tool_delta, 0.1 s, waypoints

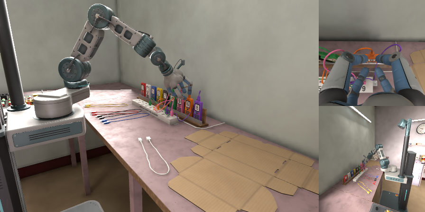R 131 264 1065, 54 76 35, -6 45 -89, 33, tips 0 -27 158, 27 0 158, 0 25 158, -25 0 158. Base. Camera 416, 0 30 95, 100 -1 0

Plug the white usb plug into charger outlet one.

R476521447500500500499t500501500i500500500m500500500r500500500 B499500500
